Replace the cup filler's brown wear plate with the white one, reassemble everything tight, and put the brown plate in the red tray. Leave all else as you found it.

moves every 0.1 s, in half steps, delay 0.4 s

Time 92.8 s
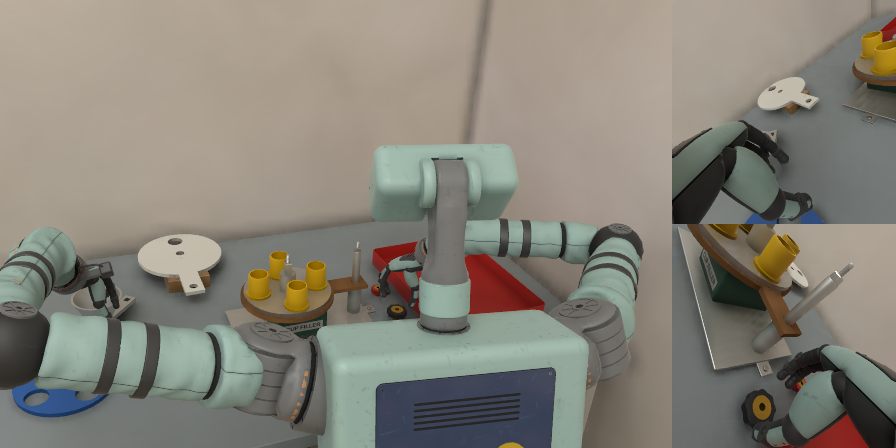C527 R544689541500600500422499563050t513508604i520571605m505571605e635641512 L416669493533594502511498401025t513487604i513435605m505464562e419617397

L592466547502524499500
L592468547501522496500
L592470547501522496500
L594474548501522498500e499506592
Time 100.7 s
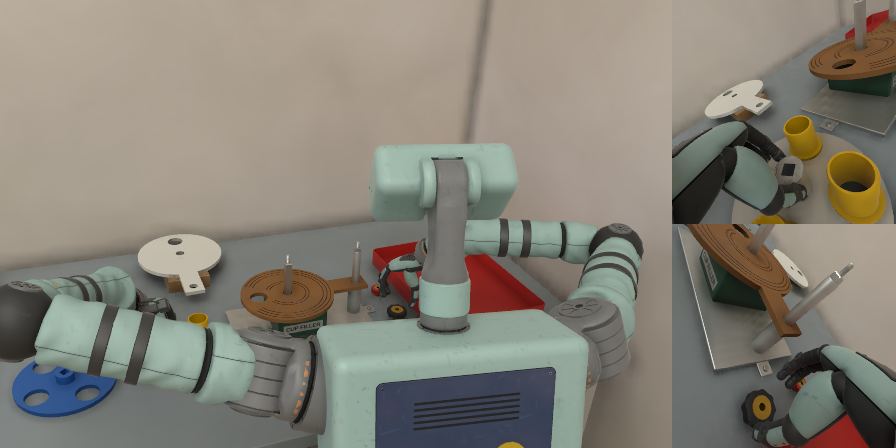C527 R544689541499600500422499563050t513508604i520571605m505571605e635641512 L437692503539592501501500400014t513478604i512441605m505463553e413620413

R492410498500518500500 L502450499501502502500i501500500
R487402496500520500500 L508446500503512505500t501507499i501494500m500500502
R478404495500520500500i500501500m501501500 L515450505504524507500t501506500i501496500m500500505
R463410497500522500500 L524456511505530510500m500501506
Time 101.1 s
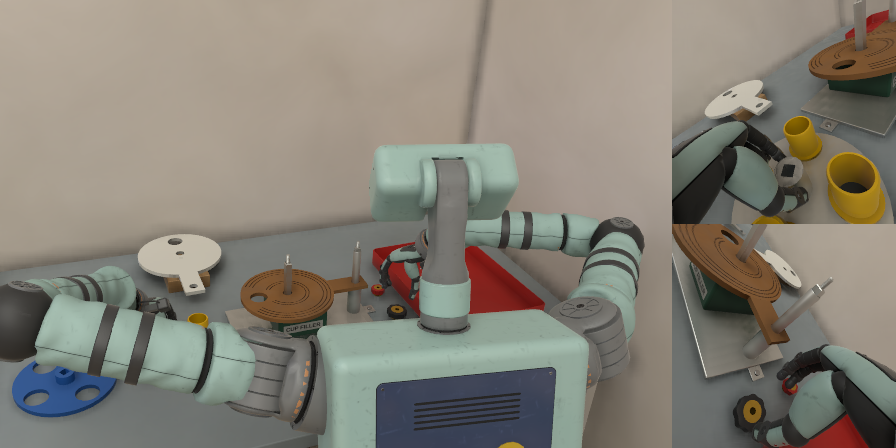C527 R544682541499600500426499567050t513508604i520571605m505571605e635638512 L437691503539592500501500400017t512481604i512438605m505463553e413620413

R449420497500522500500 L530460518507532512500t500501500i500501500m500501506
R430446495500520500500 L535466521507534512500
R418478494502520501500 L540468521507534511500t500499500m500500503
R420518494502522501500 L542472521507534511500t500495500i500504500
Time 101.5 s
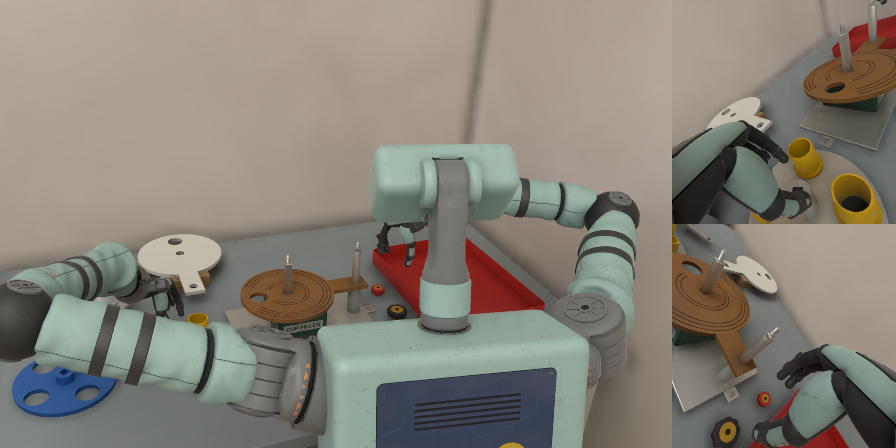C527 R539662541500600500437500578051t513508604i520571605m505571605e630626513 L439680504534594498489502401025t513486604i513434605m505463557e414619411

R430548495502520501500t500499500 L543474524507534511500t500499500i500501500
R449568495500520500500 L545476522507534512500t500494500i500506500e499506552
R470576497499518502500 L547478523507534512500t500500501i500500501
R486566498501512502500 L547480523507534511500t500501500i500499500
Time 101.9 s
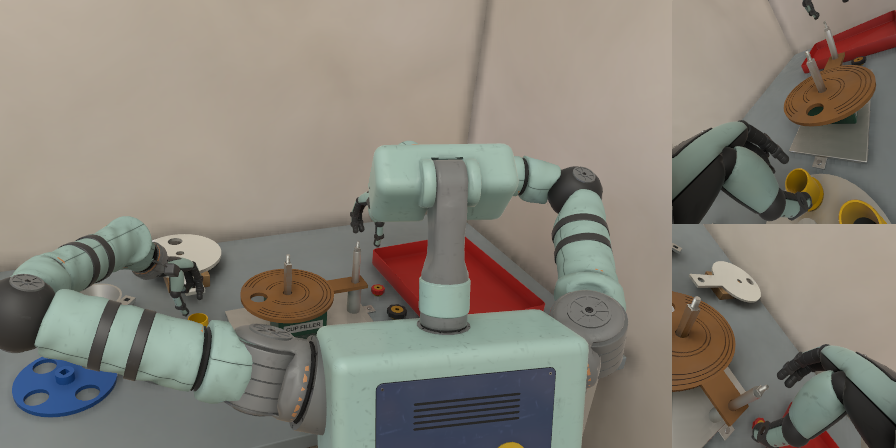C527 R523654540500600500450500587051t513508604i520571605m506571605e612616516 L446674508525597496464505407024t513486604i513435605m505464562e413620417

R499546498 L547484523507534511500i500498500
R501522496 L547486523507534512500
R503504497500500500500 L545492522507532512500
L544502522507532511500
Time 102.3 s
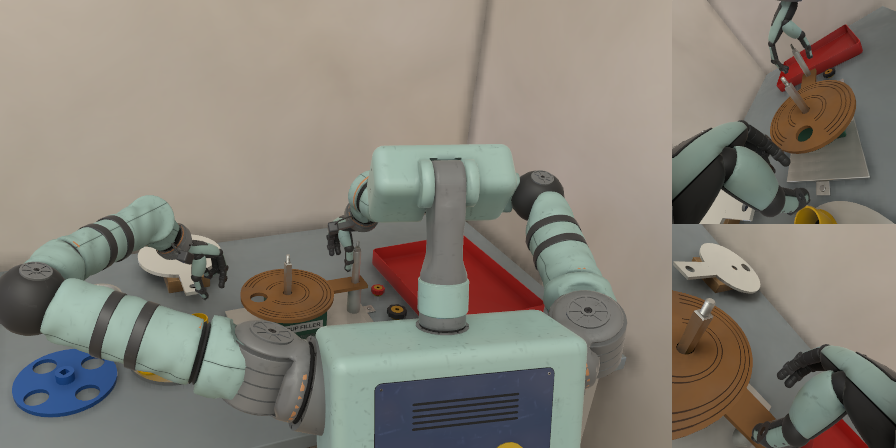C527 R513670540500600500464500593052t513507604i520571605m506571605e597621518 L456670514514599495438505422020t513483605i513438606m505464562e413622430

L538510520507530511500
L526520512504520507500
L511526504501510502500
L503516497502504501500
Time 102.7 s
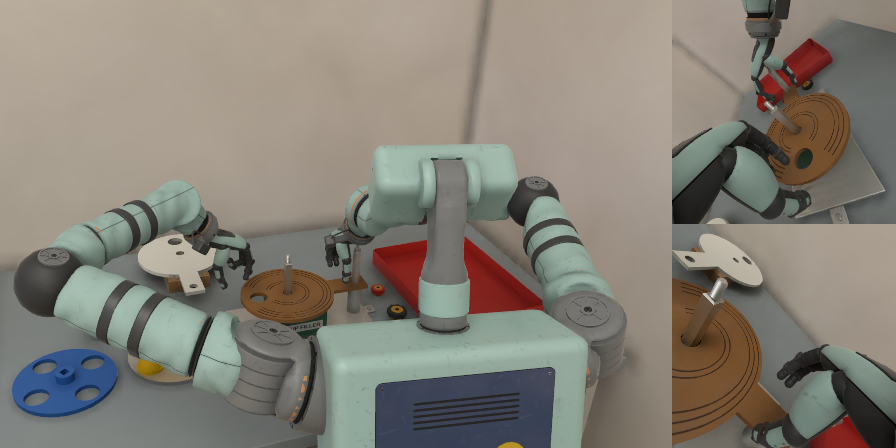C527 R513673540500600500464500593052t513507604i520571605m506571605e596622519 L465669520504600498420502440021t513484604i513437605m505464562e414623442

L501504496
hold
Lt500499500
R502498499
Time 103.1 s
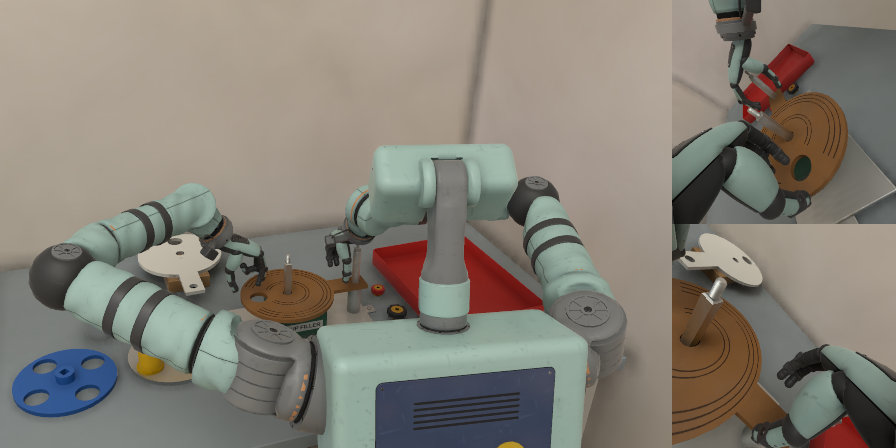C527 R513673540500600500464500593052t513507604i520571605m506571605e596622519 L468673522500600500414500449021t513485604i513437605m505464562e415625446

hold
R502506499 L502504499
R502520499 L504518499
R504528499 L505526497
R504528499 L502526499
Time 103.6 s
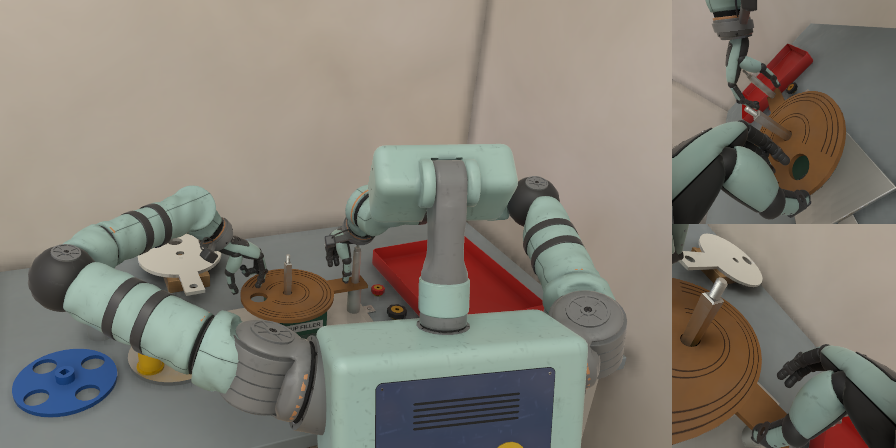C527 R513673540500600500464500593052t513507604i520571605m506571605e596622519 L468674522500600500414500449021t513484604i513437605m505464562e415626446

R502522499 L502520499e501504509
R501514498 L503512497
R503506497 L503504497
R503500497
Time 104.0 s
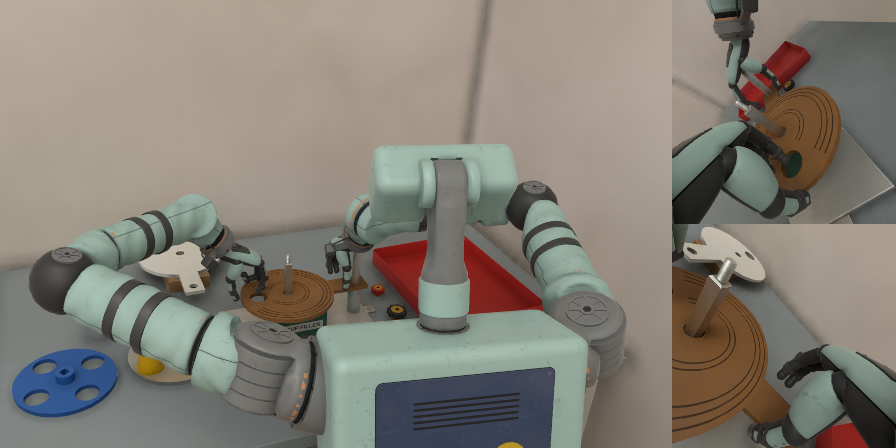C527 R513678540500600500464500593052t513507604i520571605m506571605e596625519 L469678522500600500414500449021t513484604i513437605m505464562e415627447

L502498499
Rt500503500i500497500m500497500 Lt500498500i500502500
Rt500506500i500495500m500495500 Lt500496500i500504500
Ri500495500 Li500504500
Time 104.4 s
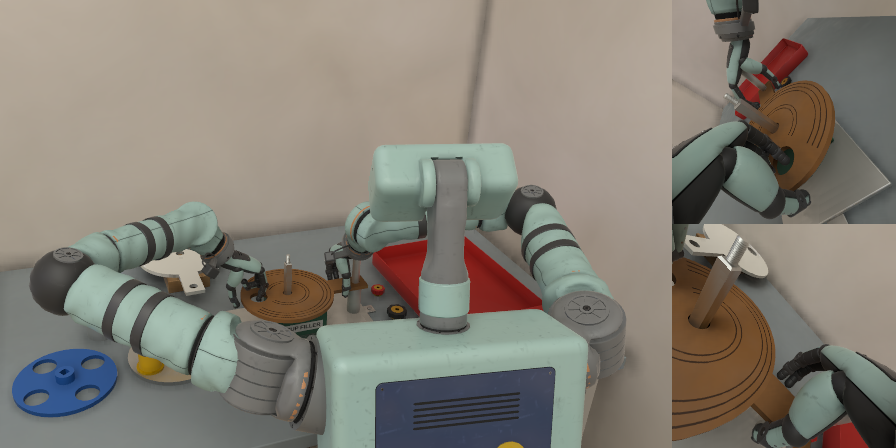C527 R513682540500600500464500593052t513507604i520571605m506571605e596627520 L469682522500600500414500449021t513484604i513437605m505464562e415627447

Rt500505500i500495500m500495500 Lt500496500i500505500
Rt500504500i500495500m500495500 Lt500497500i500504500
Rt500504500i500495500m500495500 Lt500497500i500504500
Rt499500500i500495500m500495500 Lt500497500i500505500
Rt500505500i500498500m500498500 Lt500497500
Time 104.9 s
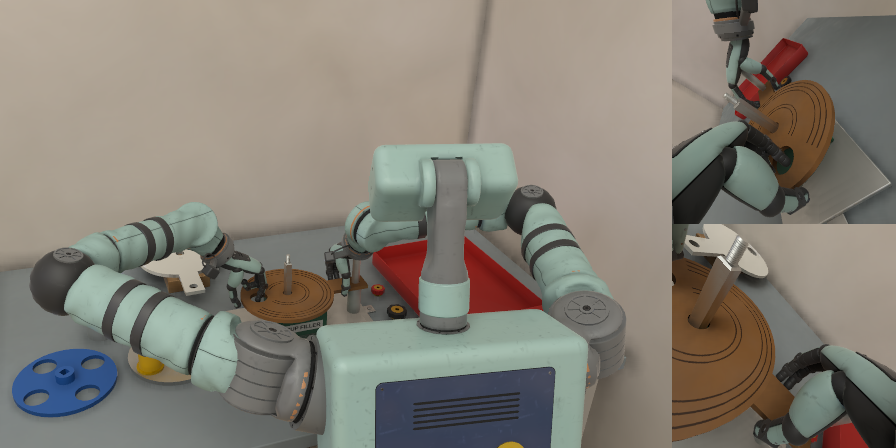C527 R513682540500600500464500593044t513511604i520567605m506567605e596627520 L469682522500600500414500449016t513481604i513440605m505464562e415628447

Rt501515497i499494498m499494498 Lt499496500i500505500
Rt502525494i499490498m499490497 Lt499501500i500505500
Rt502526493i499488497m499489496 Li501505500
Rt502526493i499486497m500487496 Lt500499500i500501500
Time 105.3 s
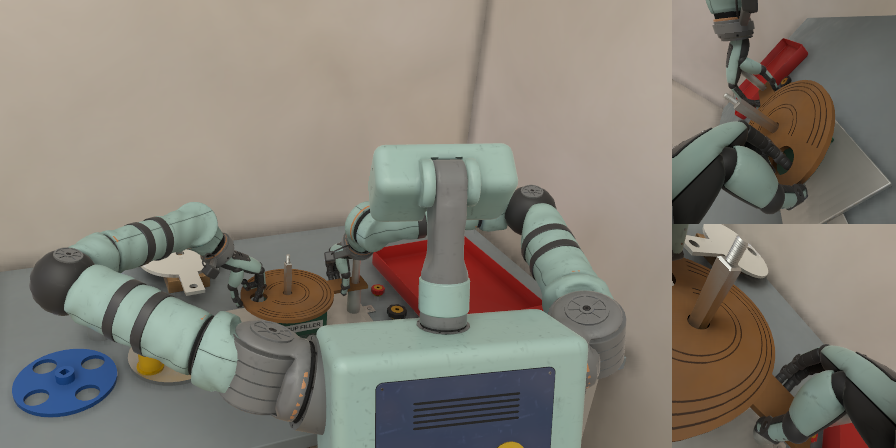C527 R513682540500600500464500593037t513513604i520563606m506563605e596627520 L469682522500600500414500449011t513478604i513445605m505464562e415628447

Lt501489497i502510496m500500499
Lt502481495i503517493m500500497
Lt501485496i502513495
R502494499 L502494499m500500497
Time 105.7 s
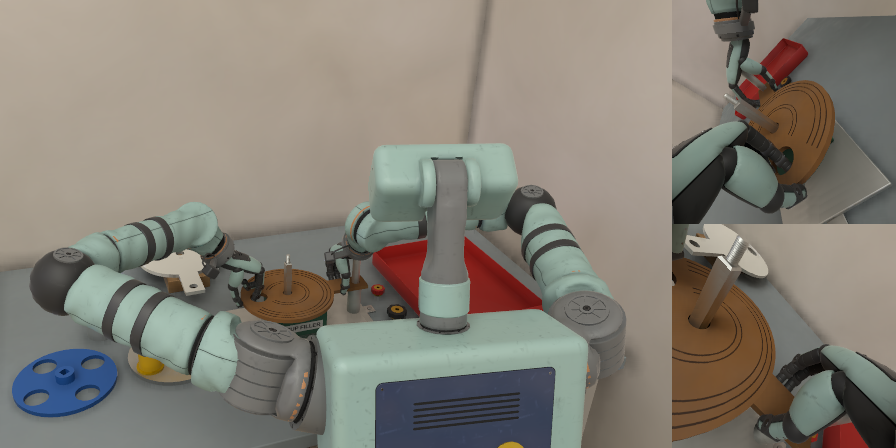C527 R513682540500600500464500593034t513516604i520562605m506563605e596627520 L469682522500600500414500449008t512477604i513450606m505464562e415627447

R502492499 L502492499t501486496i501513495m500500497
R502490499 L502490499t502485495i502514494
R503488497 L501488498m500500497
R503480497 L501478498t502484495i503515494
R502468499 L503468497t502484495m500500497
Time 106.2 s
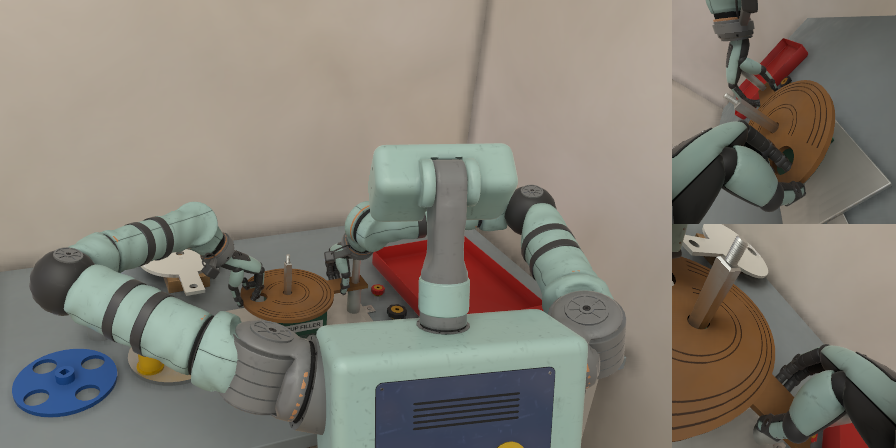C527 R513681540500600500464500593034t513515604i520562605m506562605e596627520 L469681522500600500414500449005t512475604i513451605m505464559e415627447

R502454499 L503456497
R503444497 L502444499t502482494i502518492m500500498
R503440497 L502438499t502480493i502520491m500499498
R503440497 L502440499t502478491i501522489
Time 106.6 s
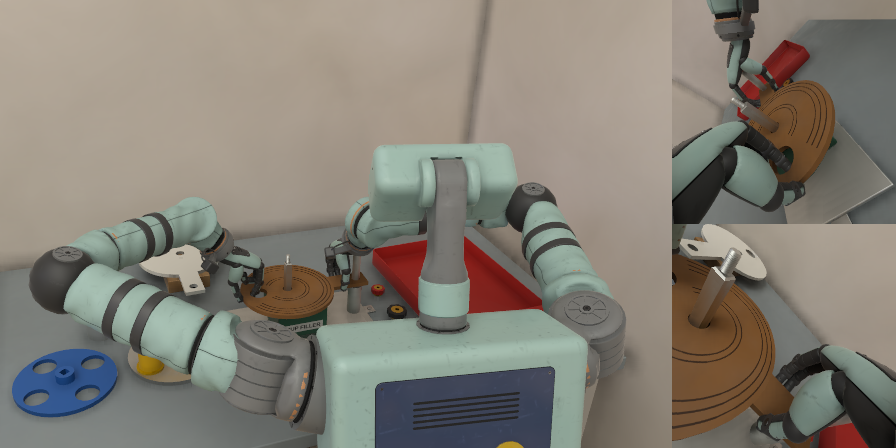C527 R513678540500600500464500593034t513515604i520562605m506562605e596625519 L469678522500600500414500449005t512475604i514451605m506463556e415626447

R501440498 L502442499t501476490i499523488
R502442499 L502442499
R503446497 L503446497t503476490
R503454497 L505454497
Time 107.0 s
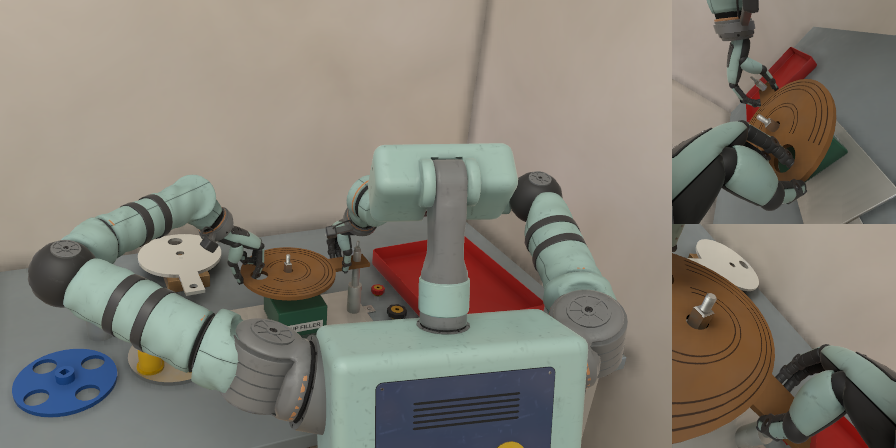C527 R513667540500600500464500593034t513515604i520562605m506562605e597620518 L469667522500600500414500449005t514474604i518451605m506463553e415624446

R502472499 L502472499
hold
hold
hold
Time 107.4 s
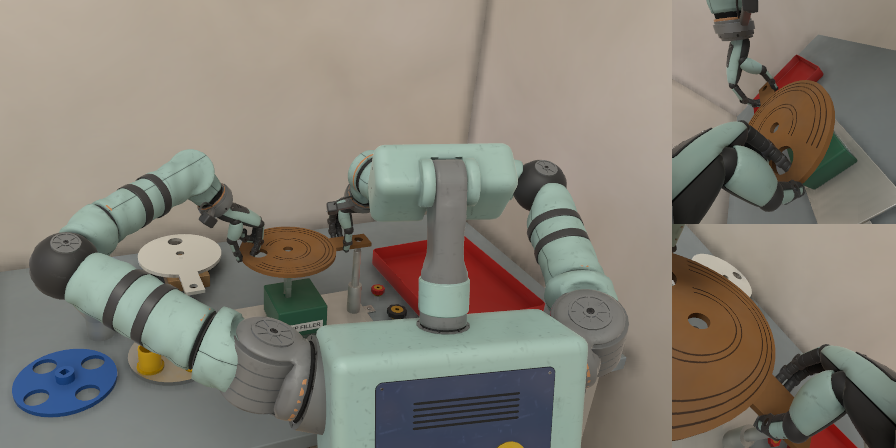C527 R513656540500600500464500593034t513515604i520562605m506562605e597613516 L469656522500600500414500449005t512474604i513451605m506462553e416620446

hold
hold
R503496497
R505496497
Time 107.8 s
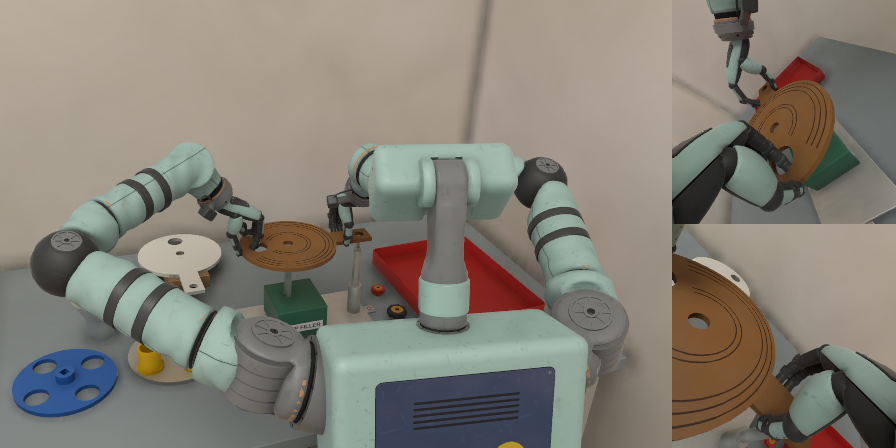C527 R513654540500600500464500593034t513515604i520562605m506562605e597612515 L469654522500600500414500449005t512474604i513451605m506462553e417620446

hold
Lt505476490i504522489
hold
R503496497
R511490504500498500500 L513490500499498502500
R527480515500492500500 L532480504499492502500e511486518
R548474527500486500500 L558474509500486500500
R569476542500482500500 L582474513500482500500
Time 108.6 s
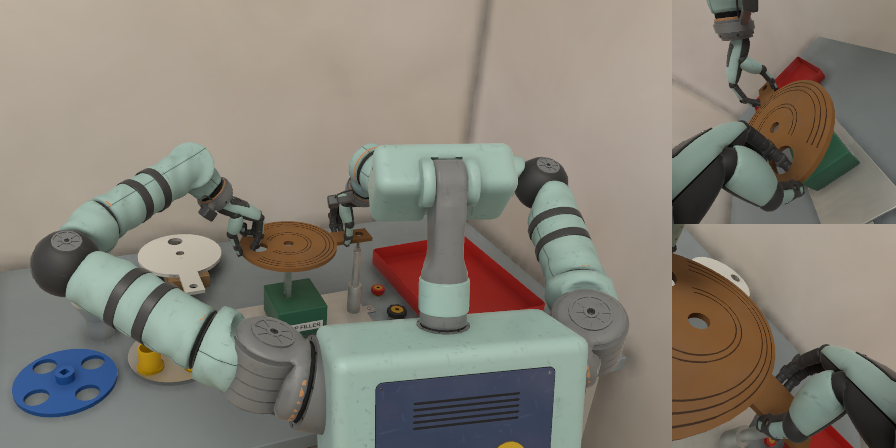C527 R513654540500600500464500593034t513515604i520562605m506562605e597612515 L469654522500600500414500449004t512474604i514451605m506462553e417620446

R579482549500480500500 L597480517500478500500
R581486550502478501500 L600488520500478500500
R579492549502478501500 L599492520502478501500
R579496549500478500500 L599496518502478501500e553472560
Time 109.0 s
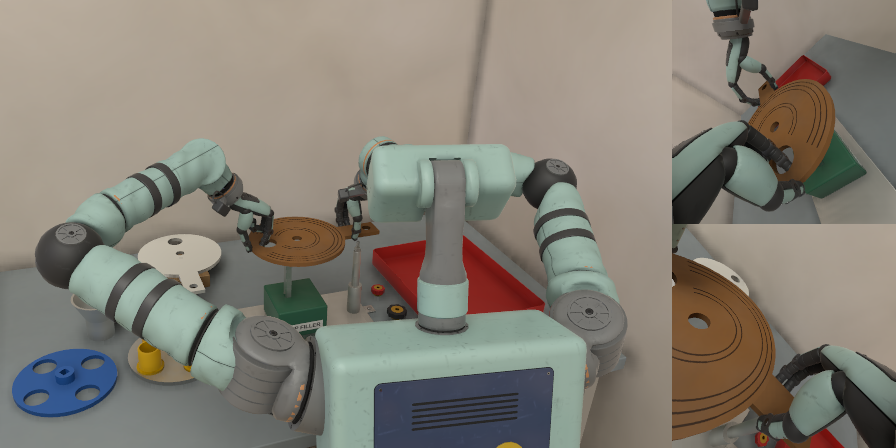C527 R518651543500600500459500591034t513515604i520562605m506562605e603613516 L475651523500600500417500444004t512474604i514451605m506462553e419617450

R578498547500478500500 L599498518501478498500e562468559
R576500546501478498500 L599502518501478498500
R574506546501478498500 L599506520502478499500
R572506545500480500500 L596508521502480501500
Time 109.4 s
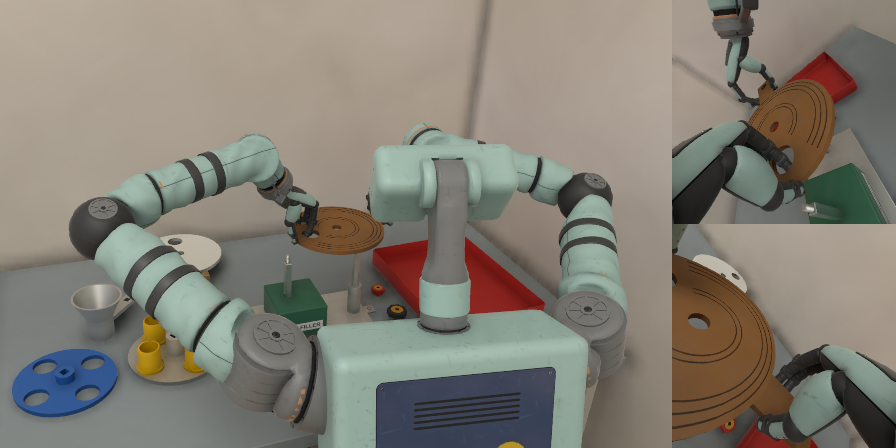C527 R535649555500600501445499584034t513515604i520562605m506562605e619619515 L496649528499600499427499431004t513474604i514451605m506462553e427613461

R571512543500480500500t503527492 L594512520500480500500
R569514542501478498500 L595516519501478498500
R567520541501478498500 L595520519502478499500
R565524541500480500500 L592526520502478501500
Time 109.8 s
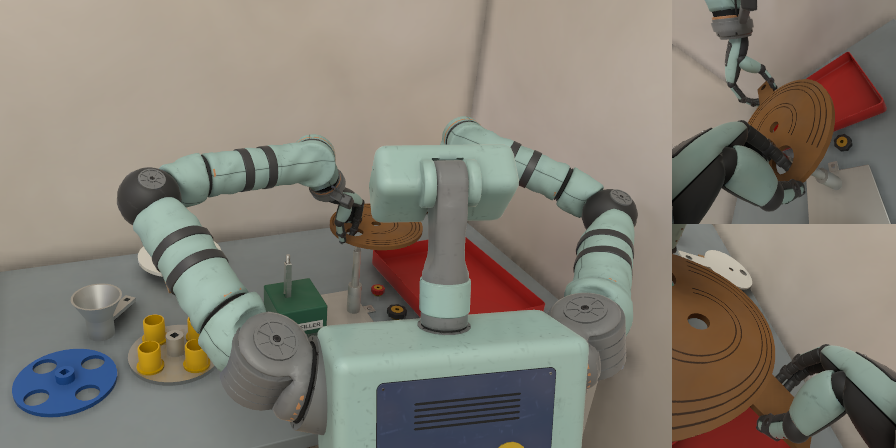C527 R552650566500600500432500573034t513515604i520562605m506562605e630625513 L518650532500600500440500420004t513474604i514451605m506462553e441606474

R562530538502480501500 L588530519500478500500
R558538537502480499500 L585538518501480498500
R550546534501480498500 L578548518502480499500t505476490e602520523
R543554532501480498500 L573556516502478499500
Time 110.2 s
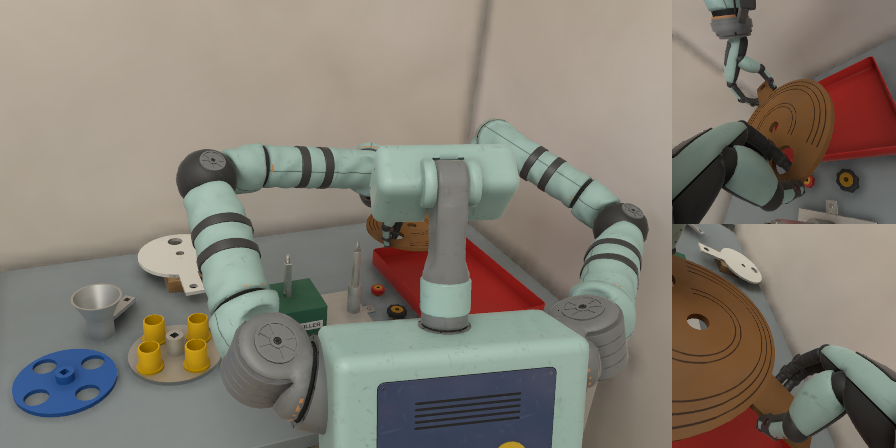C527 R567654576500600500421500561034t513515604i520562605m506562605e635631512 L539654537500600500453499412004t513474604i514451605m506462553e461602484

R532564526502480499500e473530515 L564566511501478498500
R519574519502480499500e468532517 L551576505501480498500
R505568510501482498500e466534515 L531572501500482500500
R497556503501488498500e471532512 L513558498500488500500
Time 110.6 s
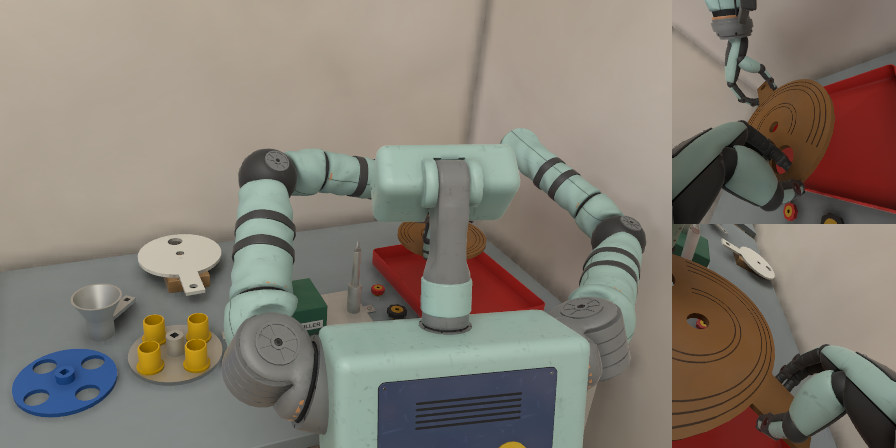C527 R582665585500600500412500547034t514515604i521562605m506562605e633639513 L560665542500600500469500405004t513473604i514451605m506462553e489605490

R494534500e481520507 L503536497501494498500
Re488506505 L497514495
R499498496 L497500495500498500500
hold
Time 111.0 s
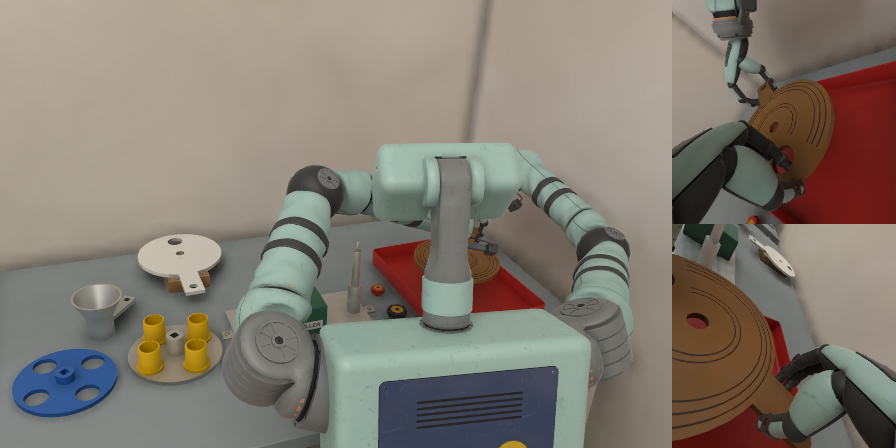C527 R586681590500600500406500534034t514515604i521562605m506562605e629646515 L571681544500600499483499401004t513473604i514451605m506462553e502613492

hold
R494512498 L490514497
R490530497 L486530498499502502500
R492538498499502502500 L488538498
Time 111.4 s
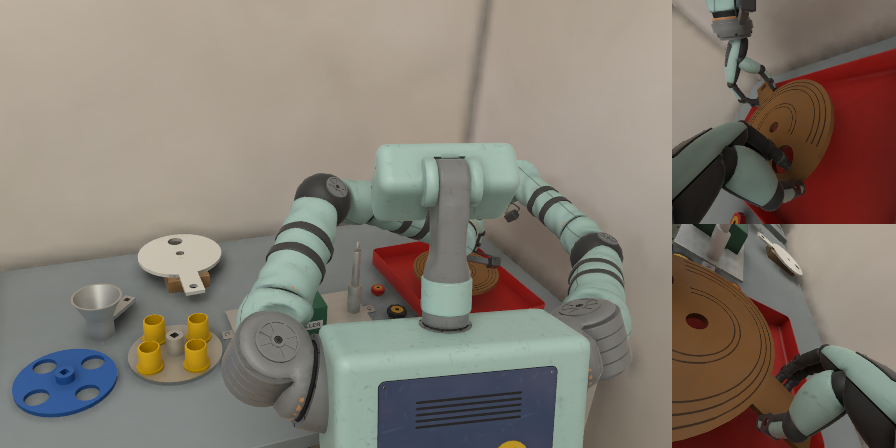C527 R585684590501600500405500533034t514515604i521562605m506562605e629647515 L571684544500600500485500401004t513473604i514450605m506462553e502614492

R497538497 L492540498
R499532496 L495534496
R499522496 L497526497
R497514495 L497516497
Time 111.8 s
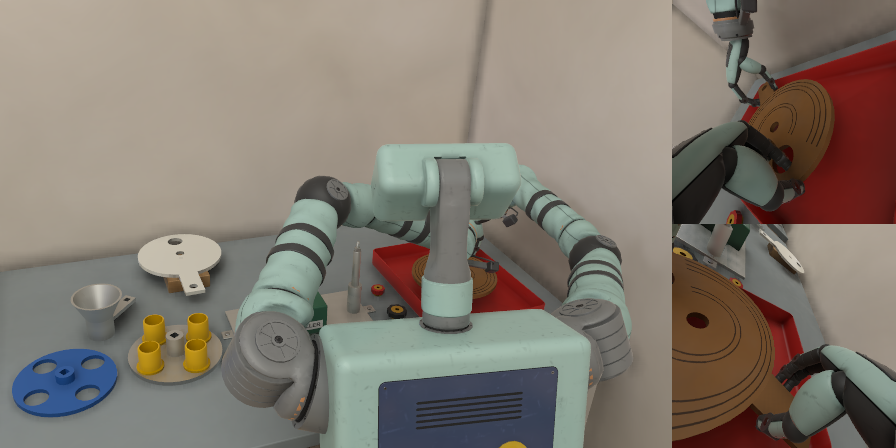C527 R584689590500600500405500533034t514515604i521562605m506562605e628650515 L570689544499600500484500401004t513473604i514450605m506462553e502617493

R497508497 L495510496
hold
hold
hold
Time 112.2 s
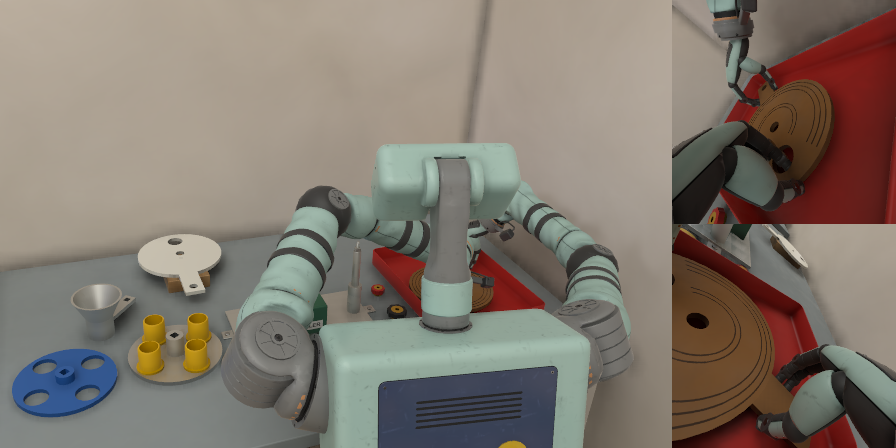C527 R584696590500600500406500533034t514515604i521562605m506562605e628653515 L570696544499600500484500401004t513473604i514450605m506462553e503621494

R499498498500500500500t501520495i498490498m499491497 L499500498498500499500t504482494i502517493
R499500498t500507499i499497499m500497499 L499502498t501494498i500506498
Rt500499500i500501500m500501500 L497500497t500501500i500499500
R501498498500500500500t500499500m500501500 Lt500501500
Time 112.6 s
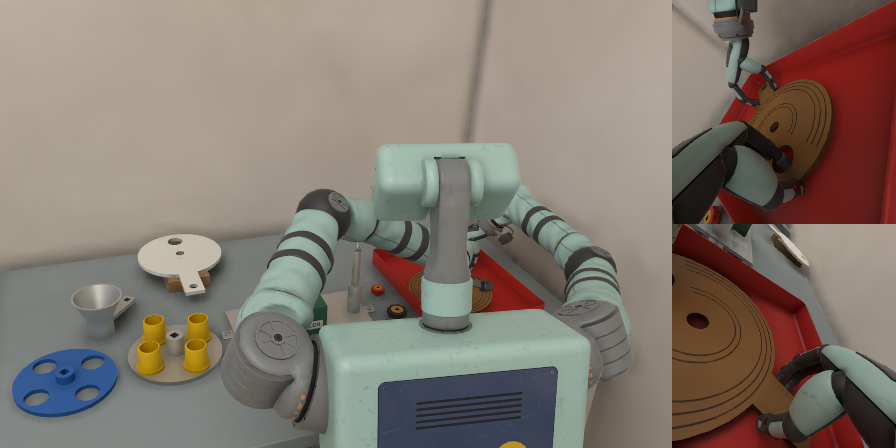C527 R584698590500600500406500533034t514515604i521562605m506562605e627654515 L569698544499600500484500401004t513473604i514450605m506462553e503622494

R501498498t500498500i500502500m500502500 Lt500502500i500498500
R499494498t500498500i500502500m500502500 L499496498t500502500i500498500
R499474496t500494500i500506500m500506500 L499478498t501505500i500493500m500500501
R499452496t499492500i500507500m500509500 L499454498t500509500i499487500m500501505
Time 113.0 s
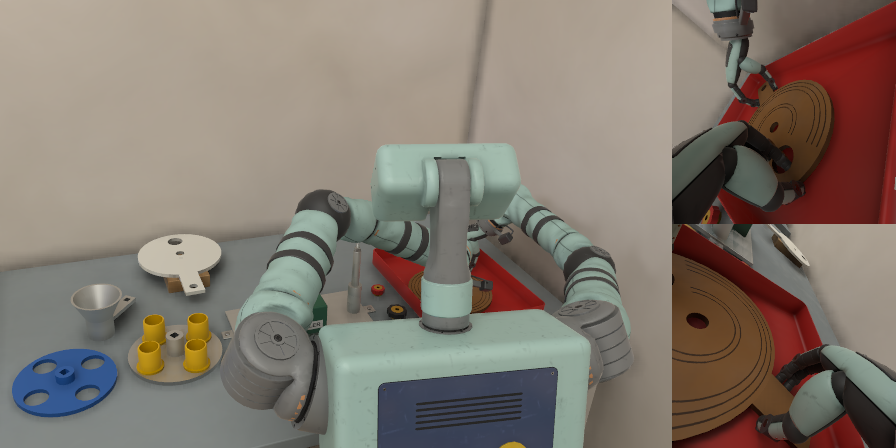C527 R584698590500600500406500533038t514514604i520564605m506564605e627654515 L569698544500600499484499401007t513475604i514449605m506462553e503622494

R497436495t499495500i500505500m499506500 L497436497t500507500i499490500m500500505
R497434495500504500500 L492430498500504500500t500501500i499498500m500500505
R494446498500516500500m499500500 L469432505500516500500t500502500i499498500m500500505
R487460502500528500500 L443436514500526500500t500503500i499498500
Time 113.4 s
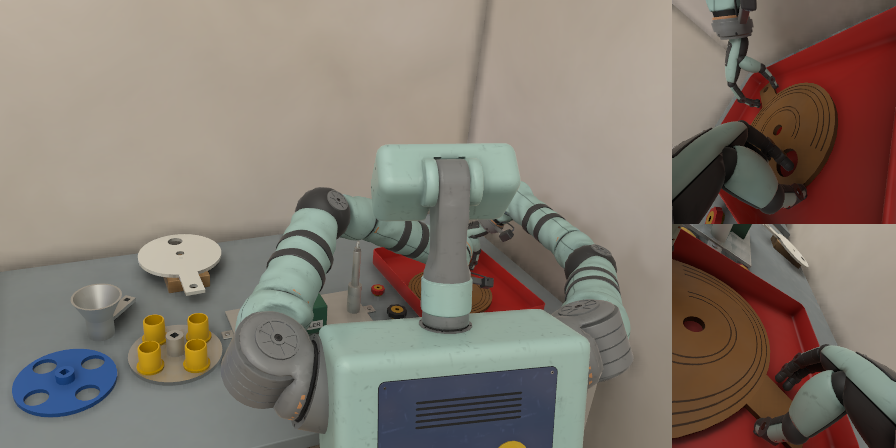C527 R584695590500600500406500533045t514510605i520568605m506568605e627653515 L570695544500600499484499401012t513479604i514445605m506462553e502621494

R479468506500534500500e506478500 L423442520500532500500m500500503
R475470507500534500500 L414448522500534500500i500498500e404498500
R472472508500534500500 L412454521500534500500t500502500i500498500e406506494
R472476508500536500500t500501500 L412458521500536500500t500502500i500497500
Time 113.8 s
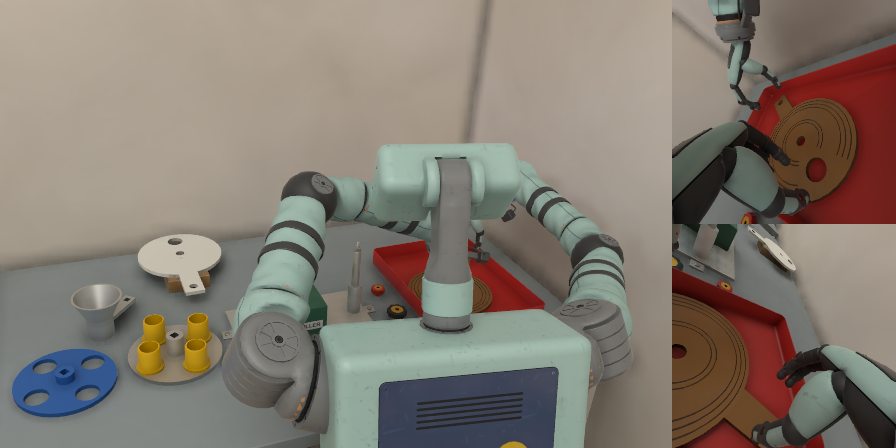C527 R584683591500600500409500541052t513506605i520571605m505572605e629648515 L565681545499600499476499403020t513483604i513438605m506463560e497614493

R470478508500536500500 L409462522498536499500t500502500
R468482509500534500500 L408466522498534499500t500502500i500498500
R467484511502534501500 L405472523500534500500t500502500i500498500
R467486511502536501500 L404476525500536500500t500503500i500498500
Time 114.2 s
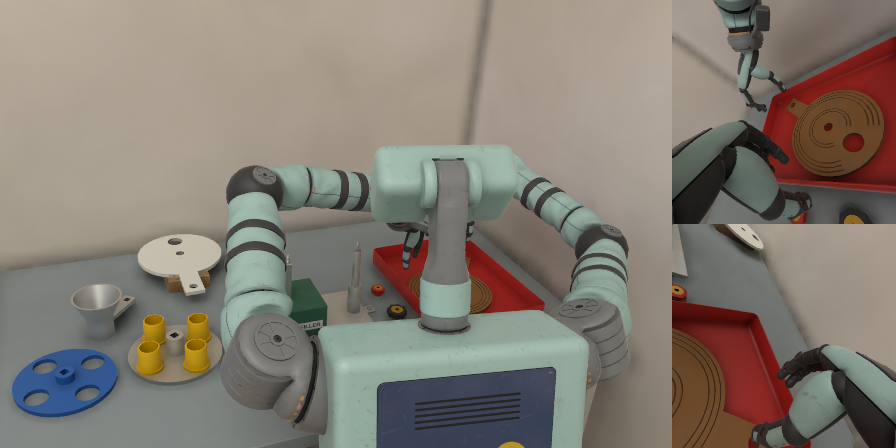C527 R578677593500600499423500563053t513506604i520571605m505572605e630643515 L547670551500600500452499412025t512486604i512435605m506463562e475612493

R467484511501536498500 L405482523500536500500i500498500
R467484513501534498500 L405488523500534500500t500502500i500498500
R465488510500534500500 L405498523500534500500t500502500i500498500
R468490509500534500500 L405510523502536501500i500498500
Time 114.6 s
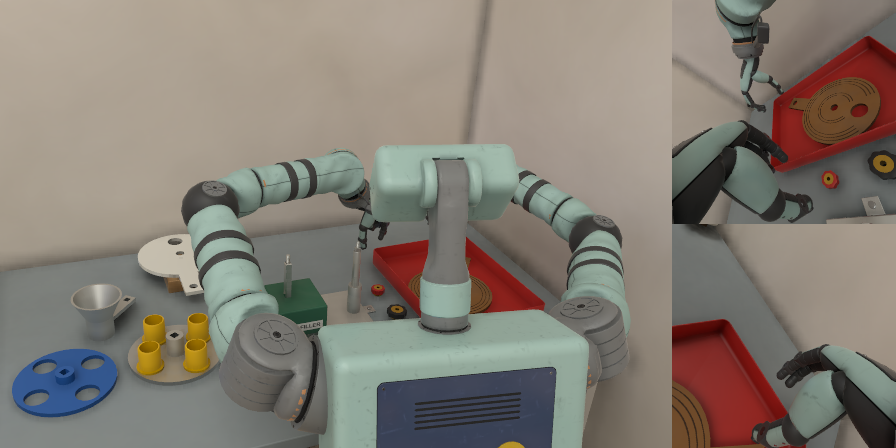C527 R572674596499600500442500582052t513507604i520571605m505572605e627639516 L527664556500600499431499428028t512489604i512432605m506463562e458619490

R475490507500526500500 L412530521501536502500t500502500i500498500
R484492505502518501500 L423548518499534502500t500502500i500498500
R491496501502510501500 L446562511500532500500t500502500i500498500
R499496498 L469572505502530501500
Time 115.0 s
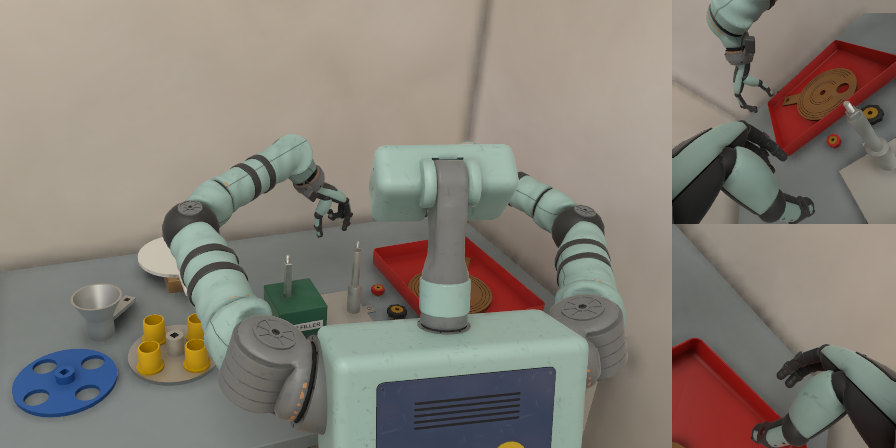C527 R564672599500600499466501594052t513507604i520571605m505572605e619636518 L506663562501600499414500448032t512491604i512430605m506463562e450627489

L485562500501520502500
L495546496501510502500t501501500
L499522496
hold
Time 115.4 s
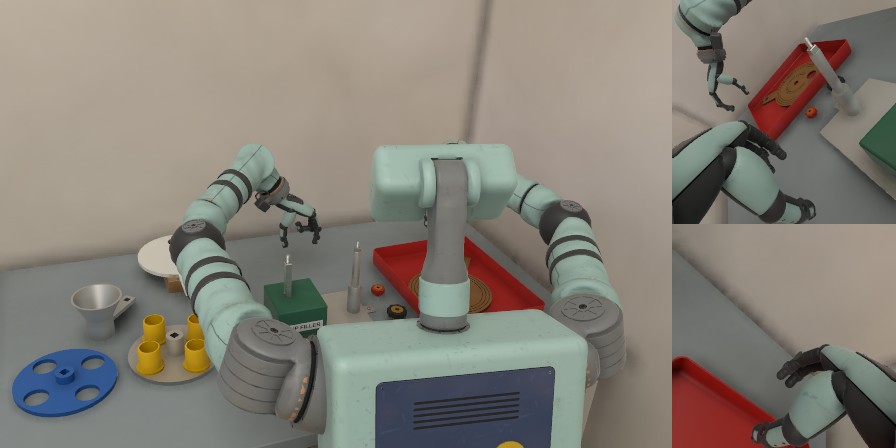C527 R561671601499600500477500597052t513507604i520571605m505572605e613634520 L491675566501600499404501472035t512493604i512428605m506463562e452637491

hold
hold
hold
hold
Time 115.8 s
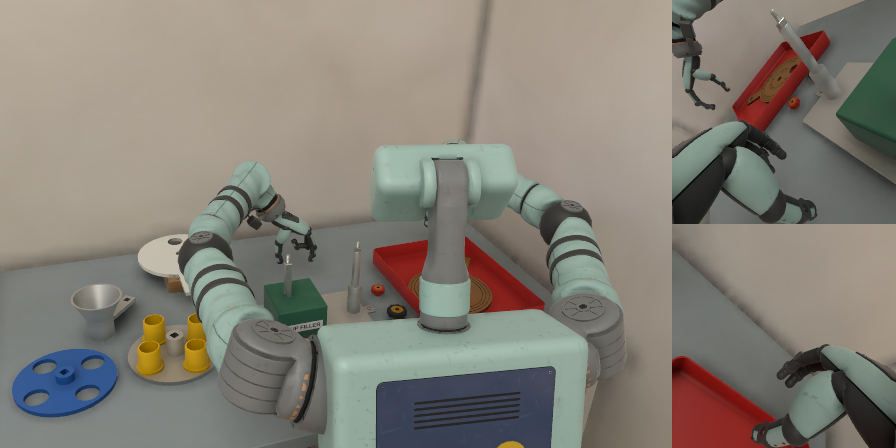C527 R561671601500600500477500597052t513507604i520571605m505572605e613634519 L490684567500600500402500479036t513494604i512428605m506463562e455643492

R497498495 L500496494
hold
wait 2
B501504504
B503516514
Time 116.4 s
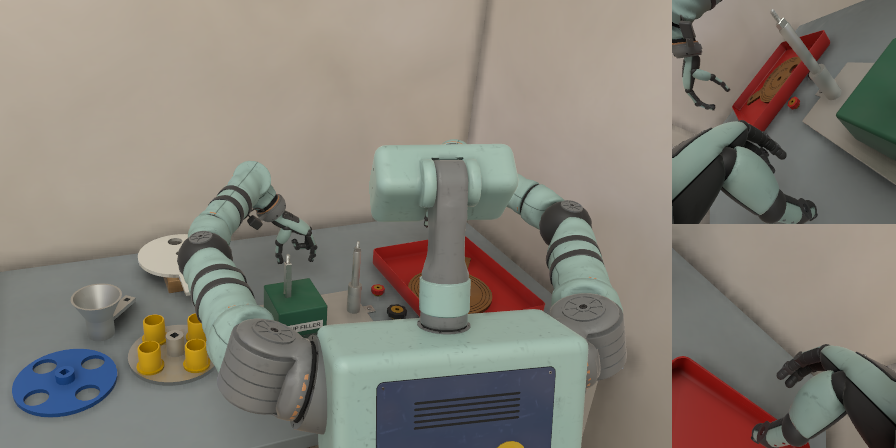C527 R561672601500600500477500597052t513507604i520571605m505572605e613634519 L490683566500600500402500479036t513494604i512428605m506463562e455643492

B505531528
B507543539
B508548543
B508546540
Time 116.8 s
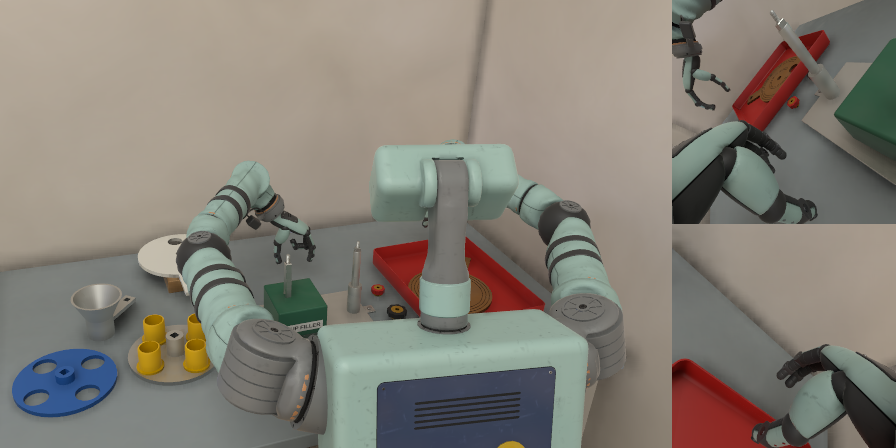C527 R559672601499600500476500597052t513507604i520571605m505572605e612634520 L488683566499600500403499478036t513494604i512428605m506463562e454643492

B506536532
B503520519
R519496500499500502500
hold
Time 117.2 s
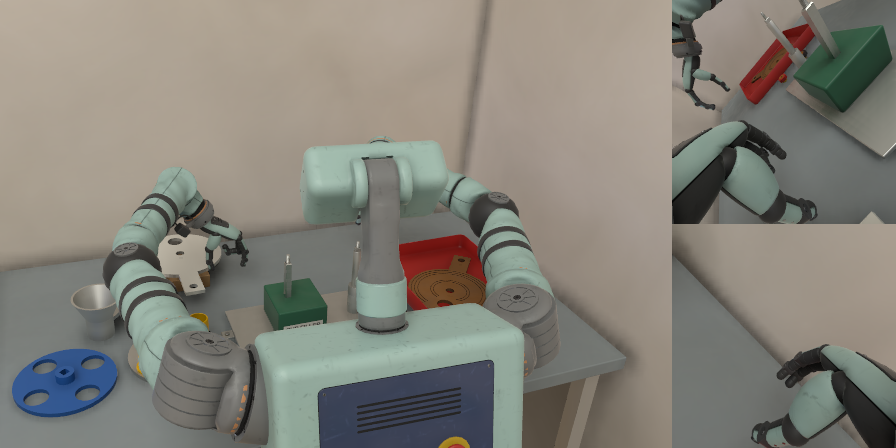C527 R515672600500600500465500594052t513507604i520571605m505572605e582634525 L448684557500600499406500467036t513494604i512428605m506463562e428643480

hold
hold
hold
hold
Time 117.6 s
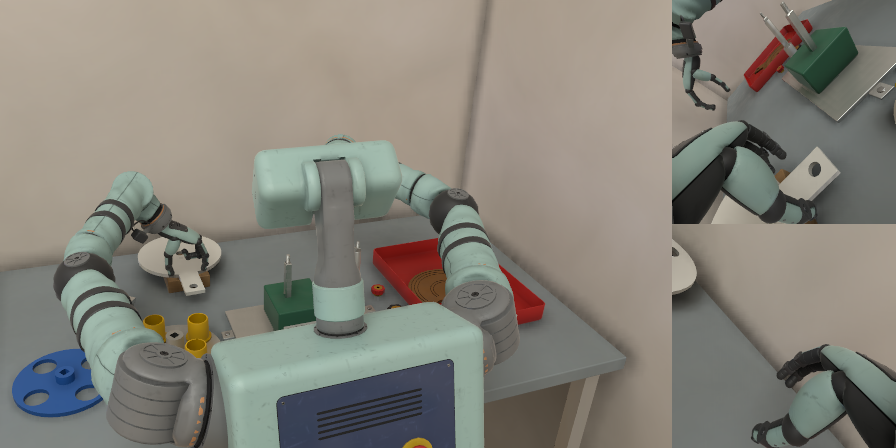C527 R501671598500600500461500592052t513507604i520571605m505572605e566634527 L436683552500600500407499462036t513494604i512428605m506463562e414643473

hold
hold
hold
hold
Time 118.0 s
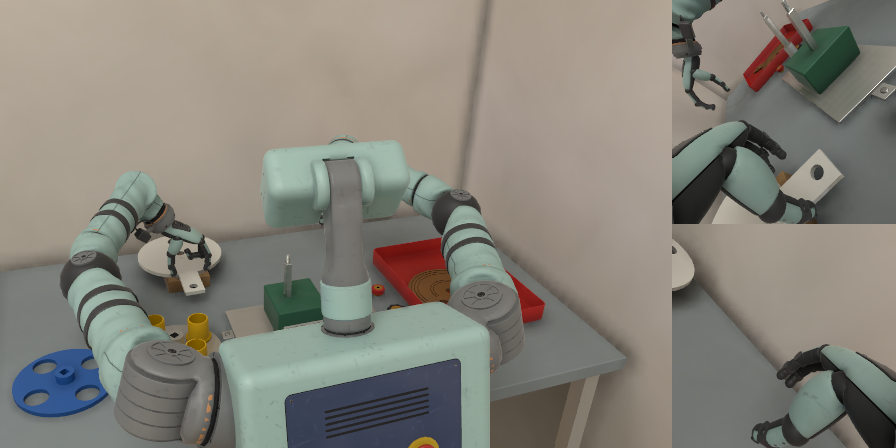C527 R499672598500600499460501592052t513507604i520571605m505572605e565634527 L435684552500600499407500462036t513494604i512428605m506463562e414643473

L502512494
L504528495
L504530495
L503526497
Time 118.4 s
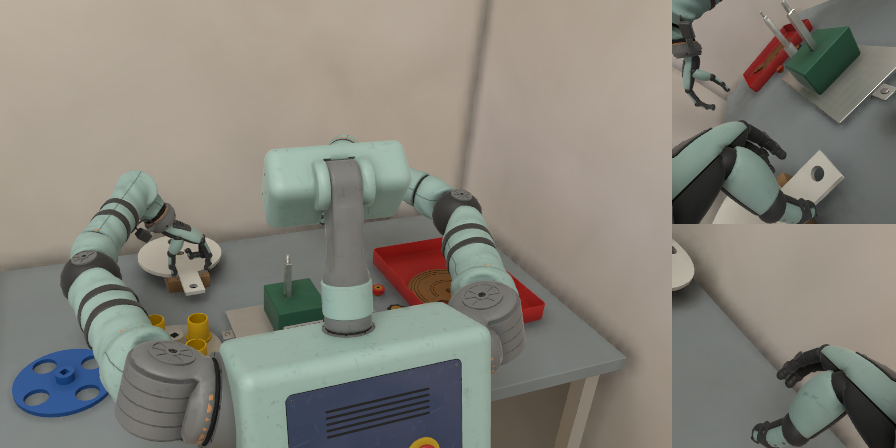C527 R500672598500600499461500592052t513507604i520571605m505572605e565634527 L436683552500600500407500462036t513494604i512428605m506463562e414643473

L503518497
L501510496
hold
L502498494
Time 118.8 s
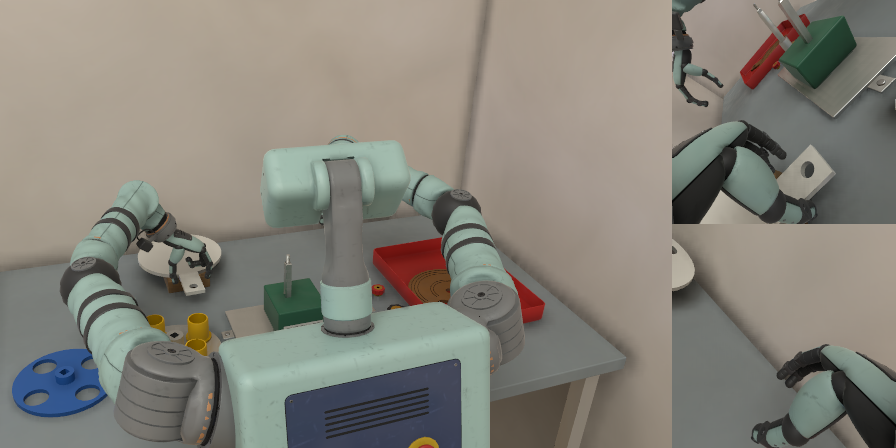C527 R500672598500600499461500592052t513507604i520571605m505572605e565634527 L436690552500600499407500462036t513494604i512428605m506463562e414647473

Lt500497500i501503500
Lt500495500i501506500
Lt500495500i500505500
Lt500495500i500505500
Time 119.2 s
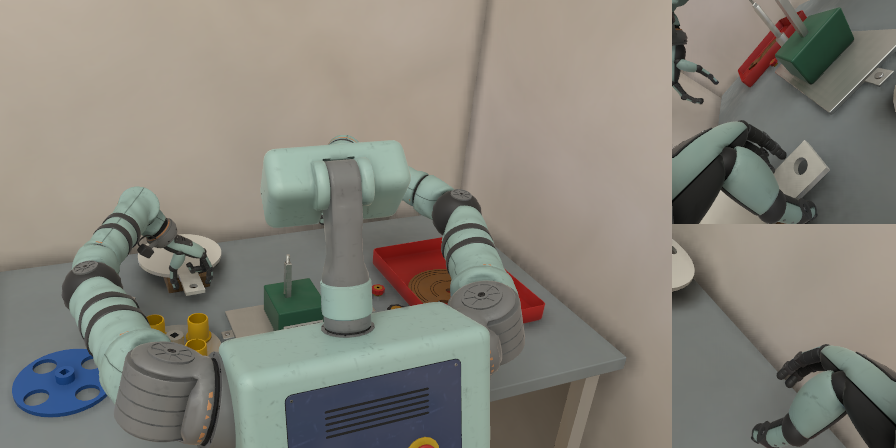C527 R500672598500600499461500592052t513507604i520571605m505572605e565634527 L436692552500600500407500462036t513494604i512428605m506463562e414648473

Lt500496500i500505500
Lt500496500i500505500
Lt500496500i500505500
Lt500501500i499500500
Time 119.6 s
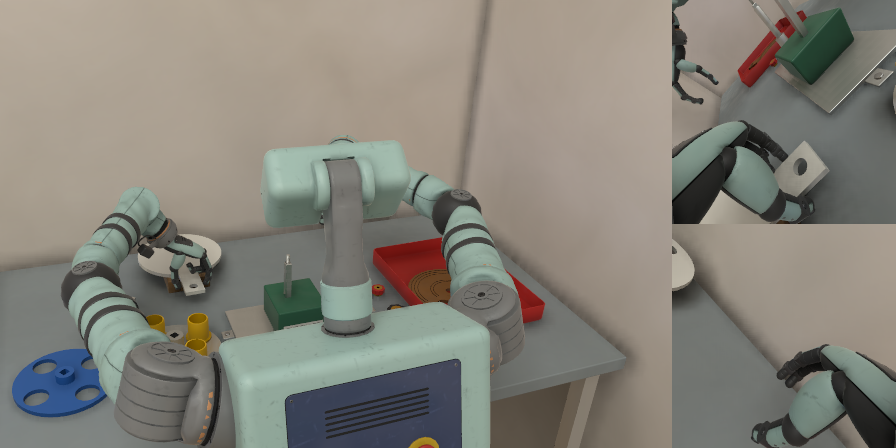C527 R500672598500600499461500592052t513507604i520571605m505572605e565634527 L436692552500600500407500462029t513490604i513433605m506463562e414648472

Lt500493499i501507499
Lt501484497i502515497m500500497
Lt502478495i503521494
L504496493502498501500t501479495
L511496491502492501500t501478495i502522494m500500497
L518496489500486500500i502521494
L524496489500480500500m500500497
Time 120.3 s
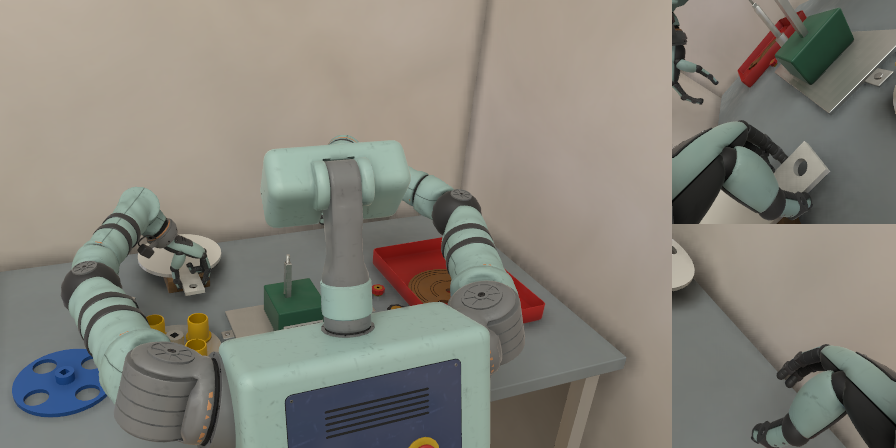C527 R500672598500600499461500592052t513507604i520571605m505572605e565634527 L436692552500600500407500462023t513486604i513438605m506463561e414648472

L532496491501472498500
L538496493501466498500t503477494m500500498
L539496497500464500500
L537496501500464500500m500500498e498480499
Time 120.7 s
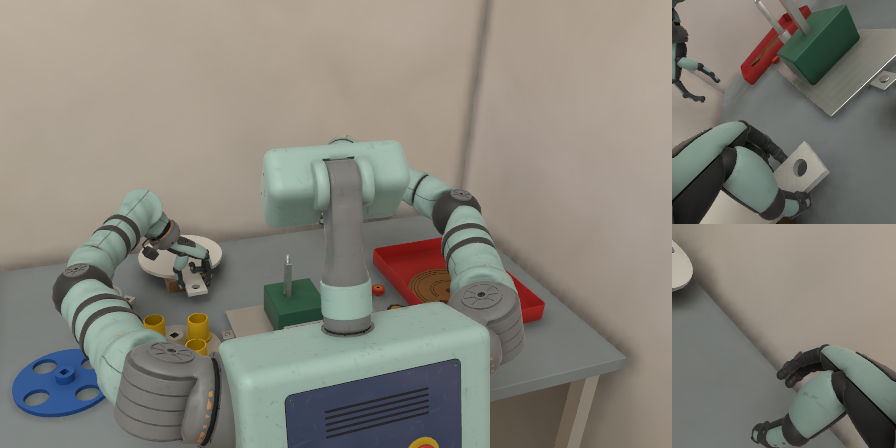C527 R500672598500600499460500592052t513507604i520571605m505572605e565634527 L438692551499600500410499457022t512485604i513439605m506463557e410648470

L534496504501464498500e505478506
L531496509501464498500
L529496513500464500500t504478495m500499498
L527496515500462500500
